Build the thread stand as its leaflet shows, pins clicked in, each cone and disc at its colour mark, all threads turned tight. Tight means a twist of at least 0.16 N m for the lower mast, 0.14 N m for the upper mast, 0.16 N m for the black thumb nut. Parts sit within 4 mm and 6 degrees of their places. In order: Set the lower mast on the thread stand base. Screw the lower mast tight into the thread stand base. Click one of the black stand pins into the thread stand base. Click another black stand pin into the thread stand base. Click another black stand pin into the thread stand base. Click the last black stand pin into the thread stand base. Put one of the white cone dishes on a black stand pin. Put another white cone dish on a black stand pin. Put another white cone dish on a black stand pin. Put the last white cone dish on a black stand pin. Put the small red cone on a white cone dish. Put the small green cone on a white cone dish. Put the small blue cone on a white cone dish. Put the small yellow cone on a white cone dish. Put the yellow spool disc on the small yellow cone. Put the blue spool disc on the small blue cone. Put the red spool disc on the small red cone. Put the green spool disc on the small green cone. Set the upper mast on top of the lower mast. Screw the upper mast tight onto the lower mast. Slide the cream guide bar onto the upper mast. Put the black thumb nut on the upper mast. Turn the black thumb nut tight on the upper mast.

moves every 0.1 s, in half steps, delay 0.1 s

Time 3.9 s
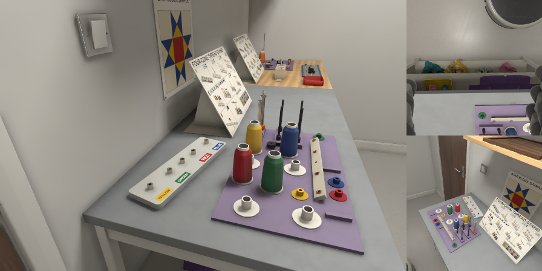C526 R667528422500600500460500408152t500408676i530590678m500590678r470590678e702411343

hold
Ri500503499r500503499
Ri500513494r500513494
Ri500520490r500520490
Ri500528482r500528482
Ri500522485r500522485
Ri500515489r500515489
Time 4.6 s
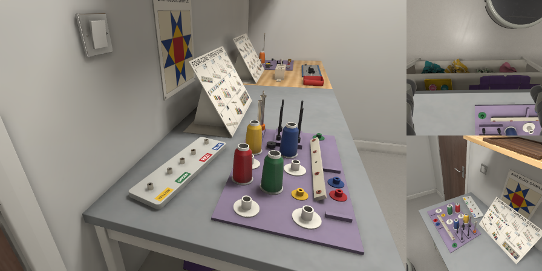C526 R667528422500600500460500408152t500407676i530613666m500590678r470613666e702411343

Ri500507494r500507494
hold
Ri500501499r500501499
R496490494i500505496r500505496
R488476486499498497500i500505496r500505496
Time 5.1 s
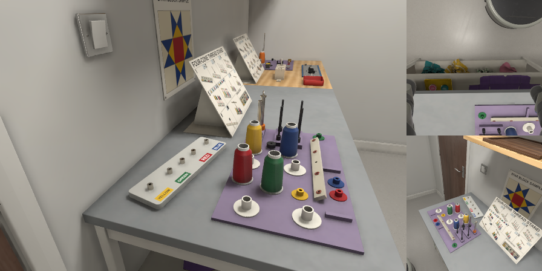C526 R667528422500600500460500408152t500407676i530621660m500590678r470621660e702411343

R472462469497496492500i500503497r500503497
R455456453496494490500
R441456438495490487500
R436458430494490484500i500503497r500503497
R434462429493490482500
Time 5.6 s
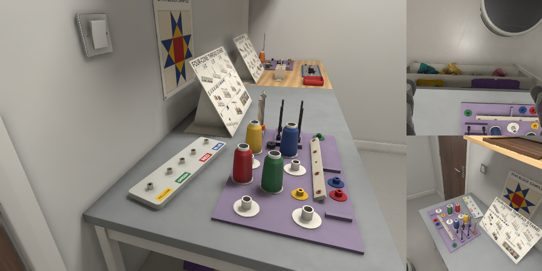C526 R656517410508600497466500406152t500407676i530622659m500590678r470622659e700409337

R432464428493488482500
R434466431494488484500
R437470432495492485500
R448476443496494490500
R463482459497496492500
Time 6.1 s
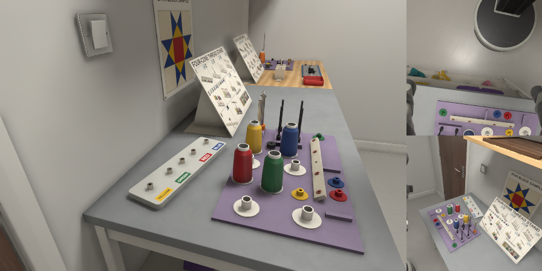C526 R639507391523597495475501403152t500407676i530623659m500590678r470623659e693409333

R480490476
hold
R500500500498500499500
hold
hold
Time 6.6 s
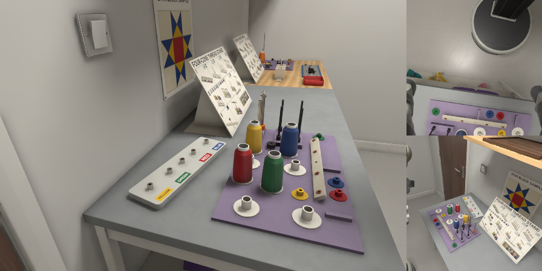C526 R635505387526596494476500403152t500407676i530623659m500590678r470623659e691409333

B504500500
B513500501
B525500503
B538500504
B548500505
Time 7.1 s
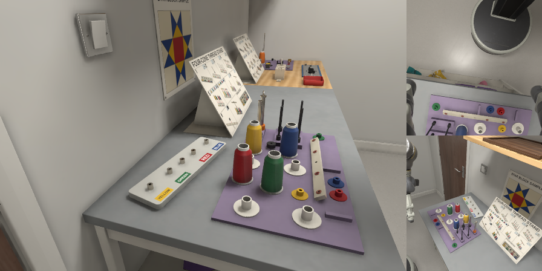C526 R628505389526596494477500403152t500407676i530623659m500590678r470623659e686409335

B555500506
B559500507
B562501507
B561501508
B557500505
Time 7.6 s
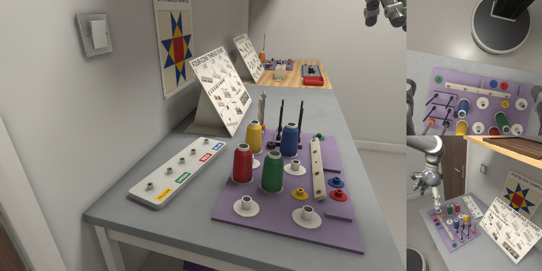C526 R596505399526596495480500402152t500407676i530623659m500590678r470623659e657409346

B551500504
B542500505
B531500504
B519500502
hold
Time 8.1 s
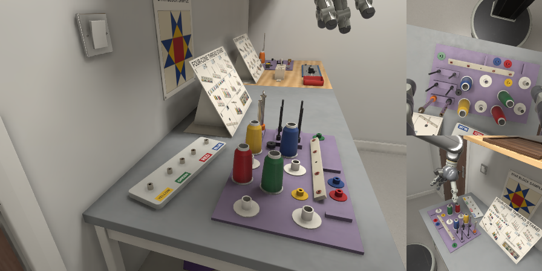C526 R573506406527596495481500402152t500407676i530623659m500590678r470623659e632409355

hold
hold
hold
hold
hold
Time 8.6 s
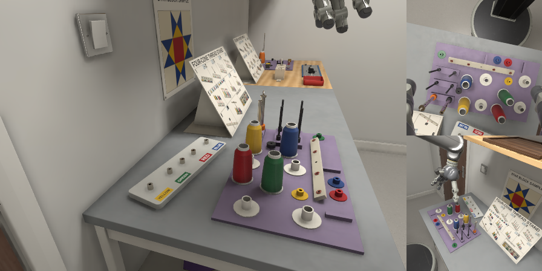C526 R572506406527596495481500402152t500407676i530623659m500590678r470623659e631409355

R492502510499502502500t500502500i500502498m500499500r500502498
R481508520501504503500t500510500m500490500
R468528534502508505500t500512500m500488500
R460550544501512509500t500511499m500489499
R455564551502516512500t500509499m500490499
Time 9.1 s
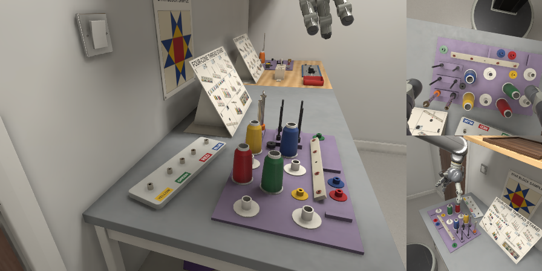C526 R567510412524597494476500403139t500417677i530622660m500580679r470622660e628411360

R452572552505518515500t500507500m500489500
R453576550506520518500t500507500m500488500
R453576550506520518500t500506500m500488500
R455578551506520518500t500507500m500488500
R456578549506520516500t500507500m500488500
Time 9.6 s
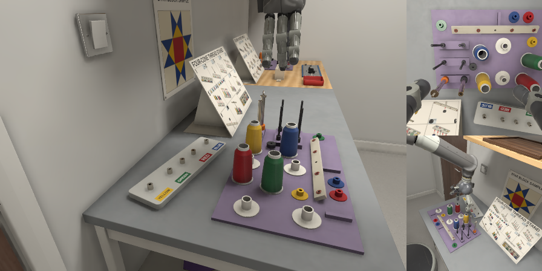C526 R554530426510599494459499409112t500428676i530622660m500563678r470621660e620420375

R459576546507518514500t500508499m500488500
R461570540505514513500t500509499m500488500
R472558530504510510500t500509500m500488500
R484542517504506506500t500509500m500488500
R492520508t500510500m500488500
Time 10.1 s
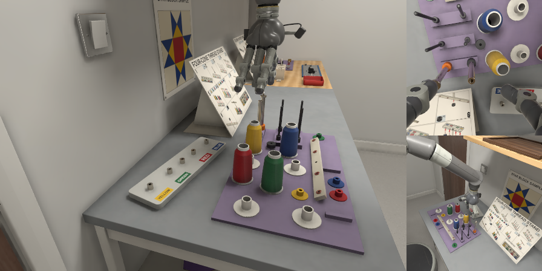C526 R544549437500600497447498415083t500438676i530622660m500545678r470621660e613431386

R497506501t500510500m500488500
R500500500501500503500t500510500m500490500
Rt500512500m500495500
Rt500512500m500497500
Rt500512500
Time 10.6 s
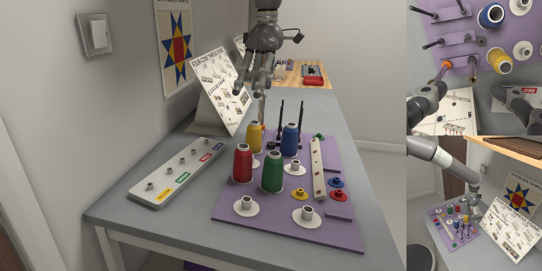C526 R543550437499600498447498416055t500453676i530622660m500532678r470621660e612432387

Rt500512500
Rt500502499m500495499
R500502500t500506499i500499500m500486497r500499500
R501508498t500505500i500503497m500495500r500503497
R502516496t500504500m500497501
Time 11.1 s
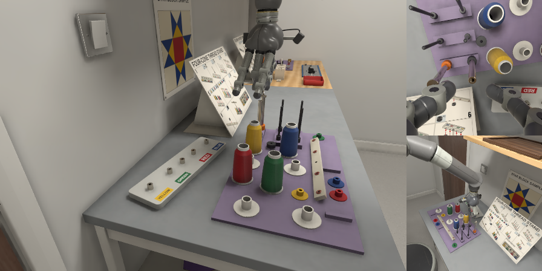C526 R543551437499600498447498416036t500463675i530619662m500523677r470619662e613432387

R502522496t500504501m500499502
R502524496t500504501m500497501
R502526496t500504500m500495500
R501526498t500505500m500494500
R501524498t500506500m500494500
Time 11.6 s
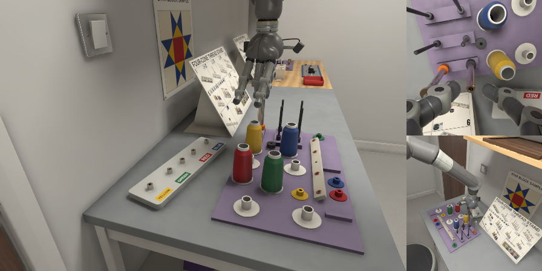C526 R544557436499600498447498416027t500470676i530620661m500520678r470620661e611434388

R500518500m500495500
R500514500t500505500m500494500
R500508500t500506500m500494500
R501504498t500506500m500494500
Rt500505500m500494500
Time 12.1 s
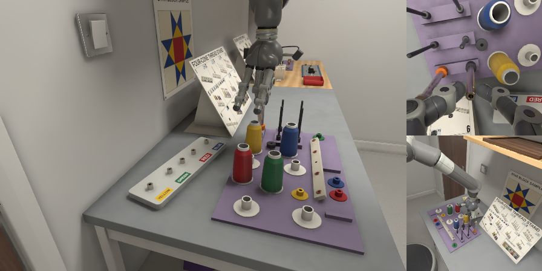C526 R544561436499600498447498416011t500477676i530621661m500511678r470620661e610436390

R500500500t500501499m500498499
Rt500505498i500502498m500491496r500502498
Rt500510496i500499501m500484492r500499501
Rt500513495i500495504m500481490r500495504
Ri500493505r500493505
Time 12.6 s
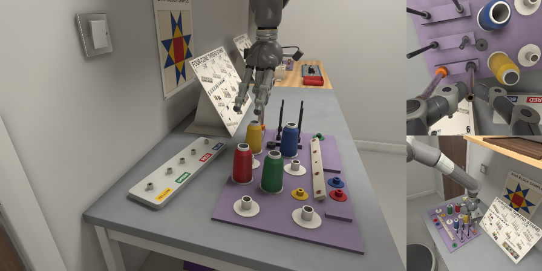C526 R544561436499600498447498416004t500480676i530619662m500508678r470619662e610436390

Rt500513495i500492506m500482491r500492506
Ri500492506m500482491r500492506
Rt500513495i500492505m500481491r500492505
R500494500i500495503r500495503
R500476500t500513495i500499501r500499501
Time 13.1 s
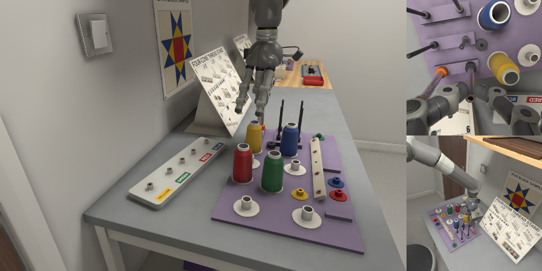C526 R544561436499600498447498416003t500481675i530607671m500507677r470607671e610436390

R494456500500498500500i500496502r500497502
R474446495500490500500i500496502
R449444492500482500500i500498501r500499501
R426454484501476498500i500497501r500500499
R411468475501470498500
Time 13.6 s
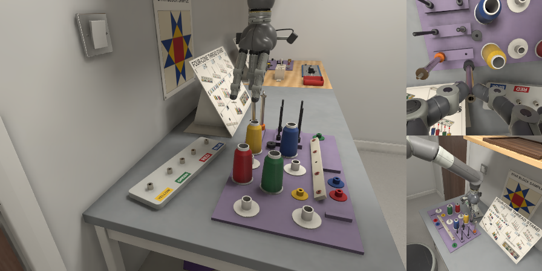C526 R536549435499600498455498411003t500481675i530603673m500507677r470605672e610434387

R407480469500468500500
R407486468500466500500i500496502r500495502
R409490464500464500500i500495502r500493504
R410494460502464501500r500492504
R412498457501464503500
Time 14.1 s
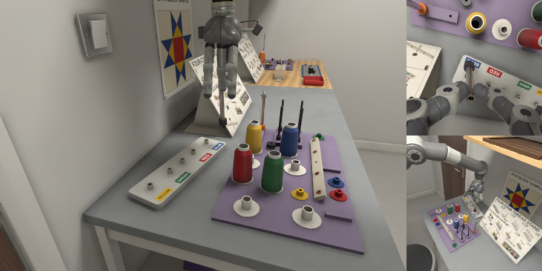C526 R511544426500600498486498401003t500481675i530597675m500507677r470599674e596443385

R413498453499464502500
R415502449500466500500
R417506444502468501500
R425508440501470503500
R440508442501476503500
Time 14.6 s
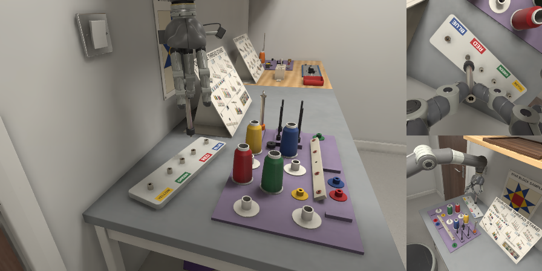C526 R487545411501600498519498402003t500481675i530595676m500507677r470596676e579457380

R461512453500484500500
R482512466500490500500
R494506482
hold
hold
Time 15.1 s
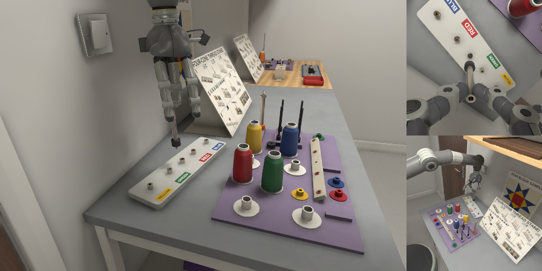C526 R480547402501600498530498405003t500481675i530595676m500507677r470596676e573463374

hold
R507510505497500501500
R514518508496500500500
R516524509494500498500
R513526505494500498500
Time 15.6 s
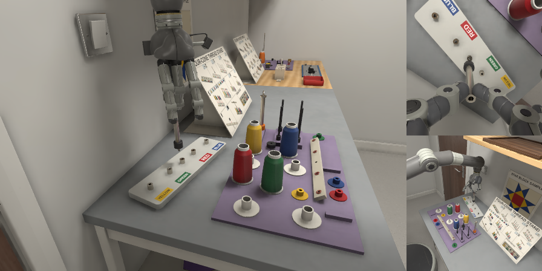C526 R482550403501600496530496405003t500481675i530595676m500507677r470596676e574463376

R507522503
R504516502
R500512500
R498510499
R500508500
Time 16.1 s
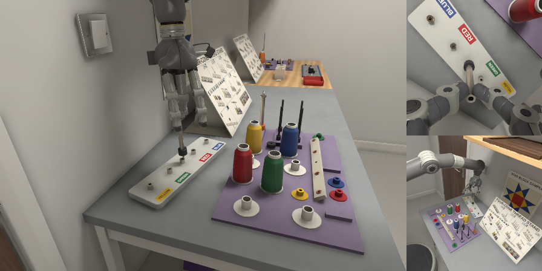C526 R483555404502600494530494405003t500481675i530595676m500507677r470596676e574465378

R500508500
hold
hold
hold
R502498501
hold
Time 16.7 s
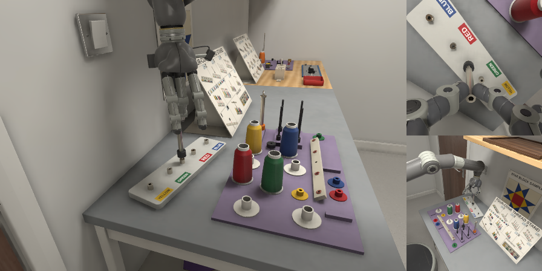C526 R483556404502600494530494405003t500481675i530595676m500507677r470596676e574466378

hold
R500504500
R500508500
R500510500
R500508500
hold
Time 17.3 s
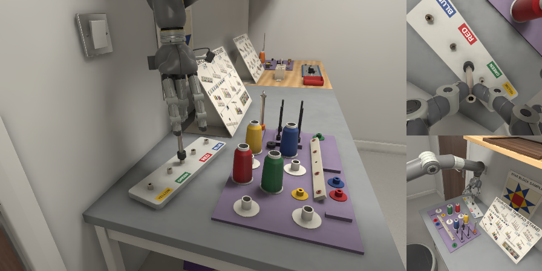C526 R483558404502600494530494405003t500481675i530595676m500507677r470596676e573466378

hold
R497502497500538500500
R499502497500578500500e501480487
R499502497500592500500
R498502499500594500500
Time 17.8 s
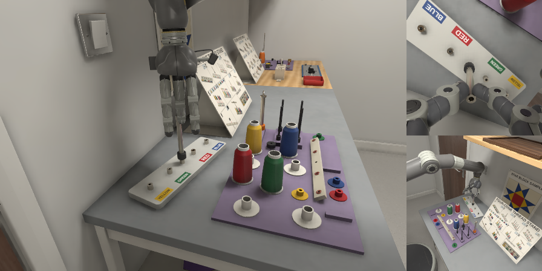C526 R484558404500600494501494400002t500481675i530595676m500507677r470596676e574464377

R497500503500594500500
R496498505502594501500t500510496i500499500m500484492r500499500
R498498506502596501500m500484492
R500498506502596501500t500509497
R501500509500596500500t500497502i500523487m500504502r500523487
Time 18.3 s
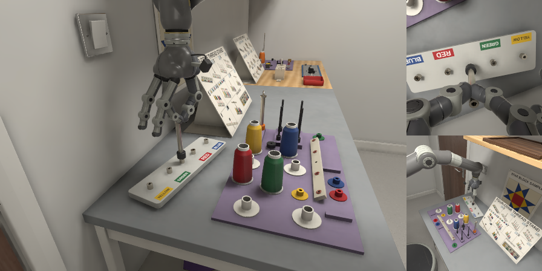C526 R483558403496600496422494437000t500486673i530594676m500502676r470595676e574458372

R500500511500596500500t500500502i500531481m500504502r500530481
R502502512502564501500
Rt500503501
Rt500504500
R499502502500500500500t500505500
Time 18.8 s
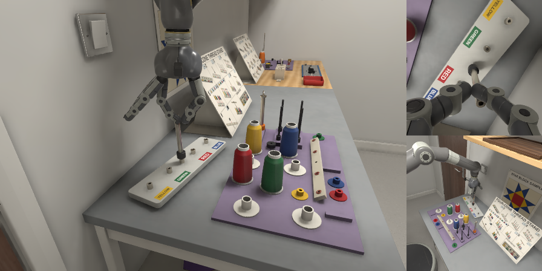C526 R483558402494600500400494497000t500485676i530623658m500506677r470623658e573455367

Rt500505500
Rt500503499i500501499m500497499
R501500509t500509496i500498501m500488495r500495504
R499500508t500514493i500494505m500480490r500493506
R499500502500500500500i500491507r500492506
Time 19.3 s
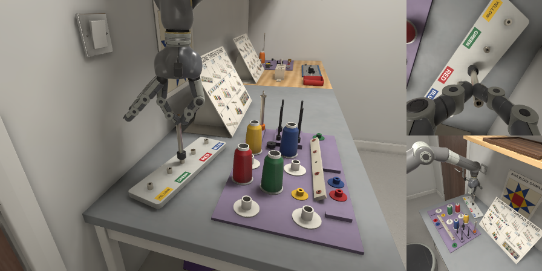C526 R483558401494600499400494497000t500487676i530622659m500506678r470623658e573455367

Rt500507496i500488508m500490495r500492506
Rt500501499m500498499r500492506
R500500504i500501500m500499499r500492505
Rt500501499i500509494r500492505
R500500500i500512492r500495503
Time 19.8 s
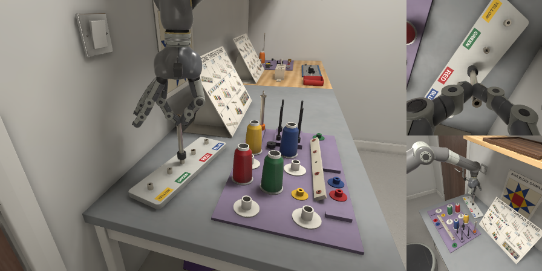C526 R483558401494600499400494497000t500486676i530603674m500506677r470611667e573455367

Rr500500501
Ri500506496r500502499
hold
R499500502t500501499m500499499r500502498
R500498506t500498499i500505496m500504500r500506495
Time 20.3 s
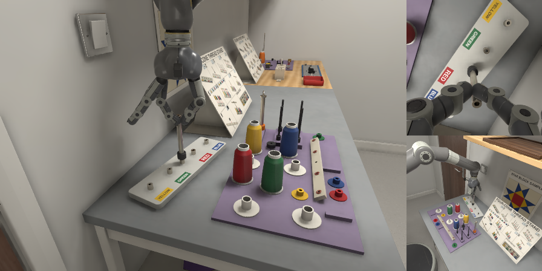C526 R483558401494600499400494497000t500486676i530614666m500506677r470608669e573455367

R501498509t500492500m500512501r500512491
R501498509t500490500m500516501r500514489
R501498509502488501500i500505496m500515502r500511492
R506502507500450500500i500505496m500510501
R509502504500418500500t500498500i500505496m500503500
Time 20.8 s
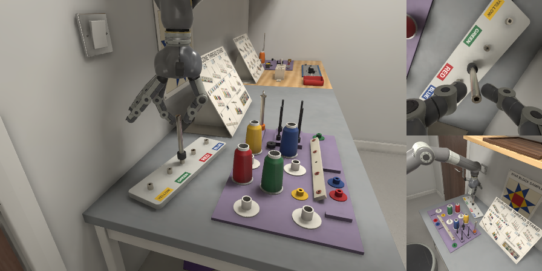C526 R483558402494600499401494488020t500477675i530619662m500521678r470624657e573455368

R507500509501406498500i500505495m500499500
R504502510501404498500t500501501
R498504510503404497500m500498500
R494504510505404498500t500501500
R489504506505404498500t500501500m500499500
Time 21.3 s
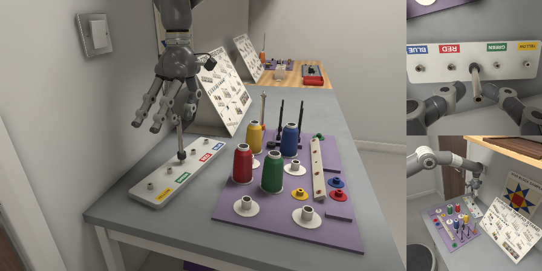C526 R484559405498600497448496414021t500477676i530624657m500521678r470625657e574460374

R490506504505406498500m500499500
R491504501504406500500
R494502500504416502500
R498500499502454501500
R500500500500488500500
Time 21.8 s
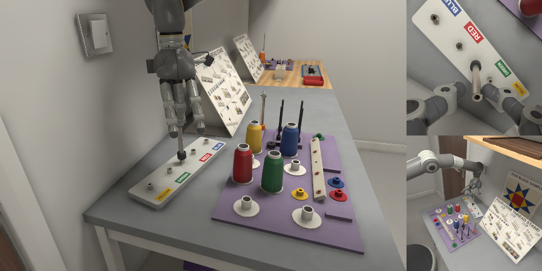C526 R481560405500600500529500404020t500477676i530625657m500521678r470625657e572465376

hold
hold
R500500496t500505500m500494500
R501500492
R500498494500502500500t500505500m500494500
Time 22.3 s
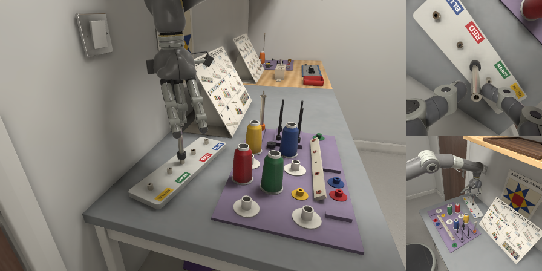C526 R481560405500600500530500405016t500479676i530625657m500518678r470625657e572465376

Rt500505500m500494500
R500500500500502500500t500503499i500500501m500496498
R500500500500510500500t500507497i500496504m500488495r500497502
R500500500500546500500t500512494i500493506m500480490r500493506
R500500500500582500500t500514494i500493506m500478490r500492506
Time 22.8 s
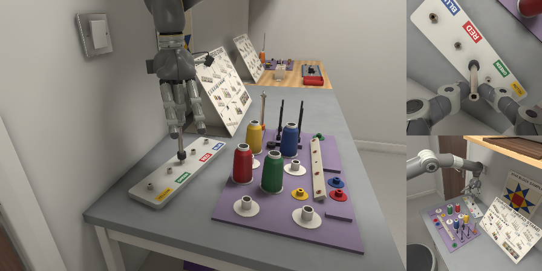C526 R482560404500600500522500402009t500482676i530623658m500515678r470623659e572464375

R500498500501598498500t500514494i500492506m500477490r500492506
R500498500501602498500i500492506r500492506
R500498500500604500500i500492506m500478490r500492505
R500498500502602501500i500492505r500492505
R500498500502602501500i500492505r500492505
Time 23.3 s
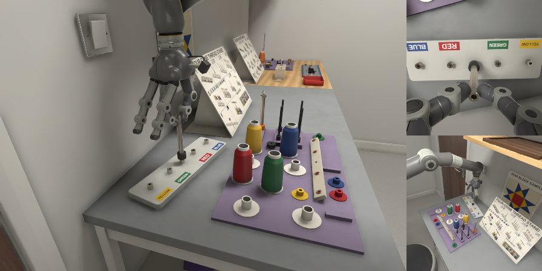C526 R482560404500600500433500426008t500483675i530612667m500514678r470610668e571464371

R502498501500602500500i500492505r500492505
R502498501500602500500i500492505r500492505
R501498503500602500500i500492504r500492504
R502498501500602500500
R502498501500602500500
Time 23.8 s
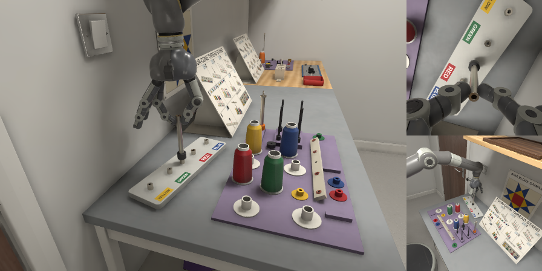C526 R481560404500600500401500515008t500483675i530599674m500514678r470599675e569463367

R502498501500602500500i500496502r500497501
R502498501500602500500
R502498501500602500500
R502498501500602500500
R502498501500602500500
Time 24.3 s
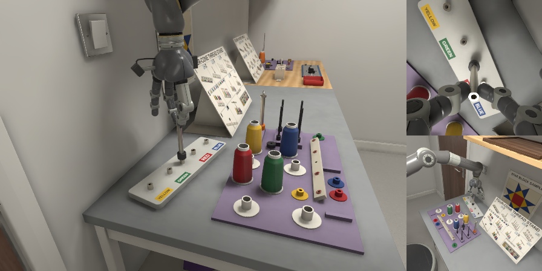C526 R481560404500600500458500591008t500483675i530595677m500514678r470595676e567463362

R502498501500602500500
R503498499500602500500
R503498499500602500500
R503498499500602500500
R503498499500602500500
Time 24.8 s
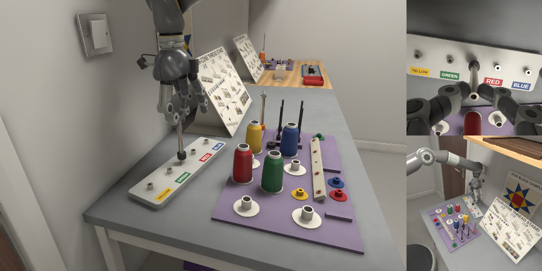C526 R481560405500600500553500585008t500483675i530594677m500514678r470595676e564464357

R503498499500602500500e494504489
R503498499500602500500
R503498499500596500500
R501498498500562500500
R501498498500522500500
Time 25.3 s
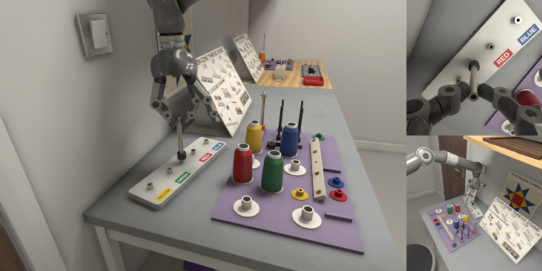C526 R482560405500600500600500509008t500483675i530594677m500514678r470595676e563466353

hold
R501498498500500500500
hold
Rt500511496m500482493
Rt500504499m500493498
R500498500500494500500t500499500m500501500
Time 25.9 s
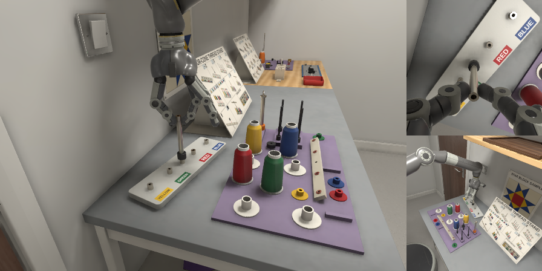C526 R482560405500600500600500504008t500482676i530594677m500514678r470595676e562466352

R500498500500458500500t500498500m500502500
R500500500500416500500t500498499m500502499
R502500501500398500500
R502500501500398500500
R500500500498398499500
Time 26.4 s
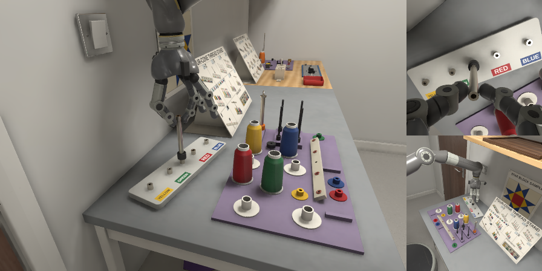C526 R482560404500600500578500562013t500480675i530594677m500517678r470595676e563465355

R500500500498398499500
R500500500500398500500i500504498m500502500r500504498
R500498500500398500500i500507497r500507497
R500498500500398500500i500515492r500514493
R501500503500398500500i500517490r500519488
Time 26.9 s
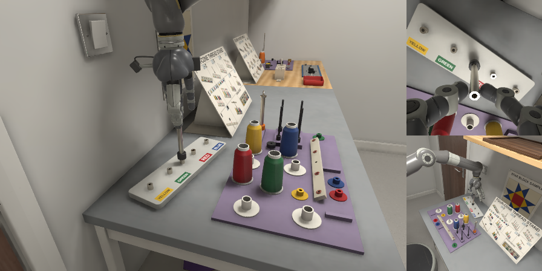C526 R482560404500600500491500600015t500480675i530599675m500518678r470600674e566464360

R500500500498398499500t500500501i500516490r500518488
R501500498498398499500i500514490r500514489
R500500500500398500500i500511491r500509493
R500500500500400500500r500506495
R500500500500398500500i500504496
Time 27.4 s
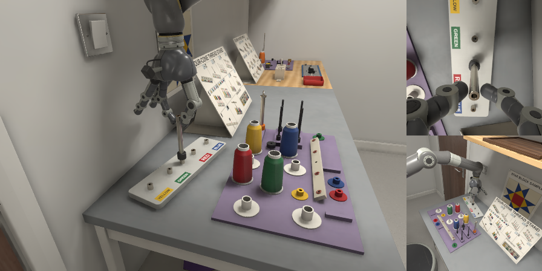C526 R481560405500600500412500547016t500480676i530621661m500519678r470621659e568463365

R500500500500398500500i500505496
R500498500500398500500r500501499
R502500501500400500500
R501500498498398499500i500501499
R500500500500398500500r500501500
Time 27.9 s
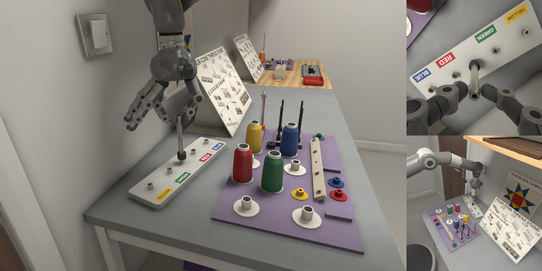C526 R482560404500600500412500453016t500480676i530625657m500519678r470624657e570463369

R500500500500398500500
R502500501500400500500
R500500500500400500500
R500500500500398500500e509506521
R500500500500400500500e515514537
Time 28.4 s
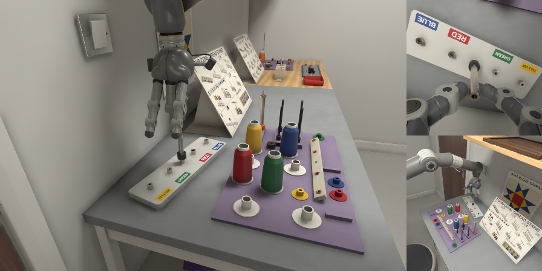C526 R482560404500600500491500400016t500480676i530624657m500519678r470625657e572464373

R500500500500434500500
R500500500500476500500
R499500497
hold
hold
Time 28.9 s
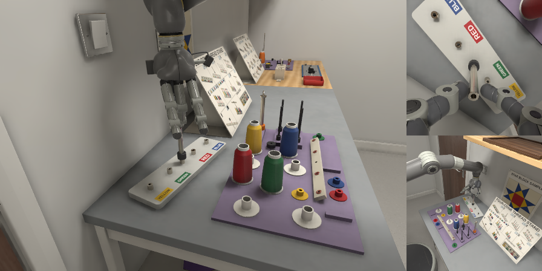C526 R482560404500600500530500405016t500480676i530624657m500519678r470625657e574466378

hold
Rt500505500m500496500
R500500500500502500500
Rt500506500m500496500
R501500498500502500500t500501499m500499500
